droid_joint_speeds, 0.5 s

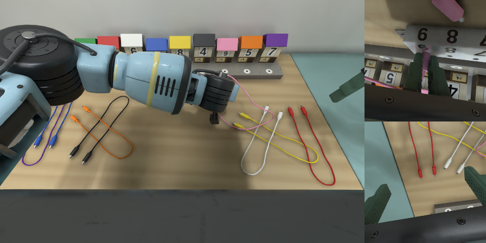R joints 116 78 -62 120 96 -104 38, 426 -390 186, 8 1 -100, -7 100 0, 110. L joints 121 0 -107 90 35 -65 91, 584 -124 43, 72 -25 -65, 34 94 0, 10. Torso joints 298. Base. Head 0 60. Camera 211 1 442, 50 0 -87, 0 -100 0

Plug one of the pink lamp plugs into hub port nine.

[0.00, 0.00, 0.00, 0.01, 0.00, 0.00, 0.01, 0.00, 0.02, 0.01, 0.03, 0.03, 0.02, -0.03, -0.02, 1.00, 0.000, 0.000, 0.000, 0.000, 0.00, 0.00]
